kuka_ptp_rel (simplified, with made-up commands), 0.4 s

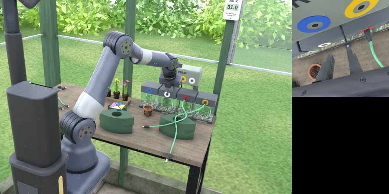R joints 26 37 69 13 50 -29, 621 -227 164, 45 -3 -89, -6 -100 0, 29. Torso joints 416. Base. Camera -749 -562 746, 86 30 -41, 36 -93 7

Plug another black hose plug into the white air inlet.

PTP_REL {A1 -10.90, A2 -6.33, A3 9.42, A4 -8.06, A5 -4.60, A6 18.71}
